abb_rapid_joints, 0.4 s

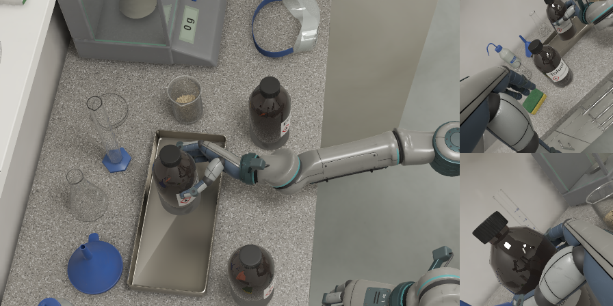R joints 91 -8 87 33 -156 -26 168, 822 156 117, 56 82 -15, 83 -56 2, 80, tips 16 2 123, 21 99 120, 4 95 123, -13 94 120, -28 93 103. L joints 167 75 66 122 54 130 -172, 380 271 229, 0 0 -100, -98 -22 0, 93, tips 15 10 122, 21 -103 119, 4 -105 123, -13 -106 119, -28 -102 98. Torso joints 688. Camera 358 662 1502, 25 -38 -89, -88 -47 -4
T_ROB_R: MoveAbsJ [90.9,-7.8,86.6,32.6,-155.9,-26.1,167.8], vmax, fine, tool0;
T_ROB_R: g_MoveTo 79.5;
T_ROB_R: Set_thumb [15.7,2.4,122.6];
T_ROB_R: Set_index [20.7,98.9,120.3];
T_ROB_R: Set_middle [3.6,95.0,122.9];
T_ROB_R: Set_ring [-13.0,94.2,119.7];
T_ROB_R: Set_little [-28.0,93.2,102.6];
T_ROB_L: MoveAbsJ [167.0,75.1,66.3,121.7,54.3,130.1,-172.4], vmax, fine, tool0;
T_ROB_L: g_MoveTo 93.1;
T_ROB_L: Set_thumb [15.0,9.7,122.0];
T_ROB_L: Set_index [21.3,-103.4,119.1];
T_ROB_L: Set_middle [4.0,-104.9,122.9];
T_ROB_L: Set_ring [-12.6,-105.6,119.4];
T_ROB_L: Set_little [-28.3,-101.5,98.4];
Set_torso [687.8];

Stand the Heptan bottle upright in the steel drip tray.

T_ROB_R: MoveAbsJ [91.1,-6.2,86.9,35.3,-155.6,-27.4,168.3], vmax, fine, tool0;
T_ROB_R: g_MoveTo 91.0;
T_ROB_R: Set_thumb [15.2,-5.3,122.5];
T_ROB_R: Set_index [20.7,105.0,117.0];
T_ROB_R: Set_middle [3.6,101.6,122.8];
T_ROB_R: Set_ring [-13.0,100.9,119.5];
T_ROB_R: Set_little [-28.0,98.3,99.6];
